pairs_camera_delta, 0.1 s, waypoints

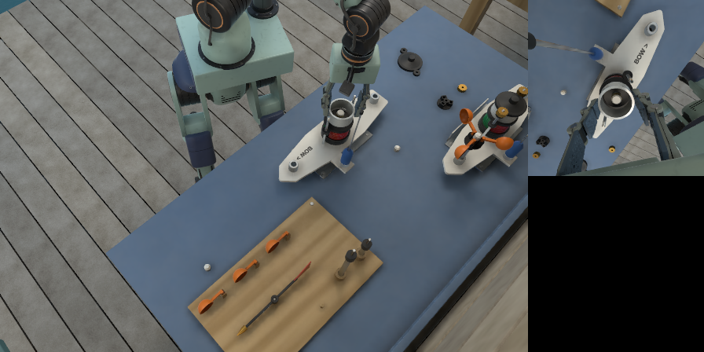R 188 -164 1043, 0 46 89, -100 -4 2, 62. Base. Camera 1004, 0 -47 -88

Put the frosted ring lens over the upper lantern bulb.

position x=-1 y=+3 z=+7 rotation rx=-0.8 ry=-0.4 rz=+0.2 grip=-10 | base forward=+0 left=+0 turn_left=+0.0
